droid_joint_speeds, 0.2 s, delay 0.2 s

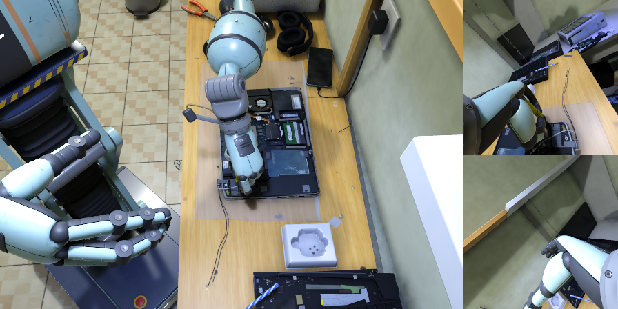R joints 63 36 -30 127 -118 72 -74, 506 -37 492, 7 94 -32, 99 -10 -8, 96, tips 15 -12 123, 21 106 124, 4 106 125, -13 107 122. L joints 37 64 -59 129 37 -60 44, 448 218 75, -1 0 -100, -93 37 1, 1, tips 17 -35 106, 19 -56 108, 7 -45 63, -10 -43 55. Torso joints 488. Camera 707 -103 814, -36 41 -84, 74 67 1

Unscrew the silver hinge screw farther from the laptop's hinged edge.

[0.00, 0.00, 0.00, 0.00, 0.00, 0.00, 0.01, 0.00, 0.000, 0.000, 0.000, 0.000, 0.000, 0.000, 0.000, 0.000, 0.000, 0.000, 0.000, 0.000, -0.10, -0.53, 0.10, 0.00, -0.53, -1.31, 1.17, 1.00, 0.000, 0.000, 0.000, 0.000, 0.000, 0.000, 0.000, 0.000, 0.000, 0.000, 0.000, 0.000, 0.000]
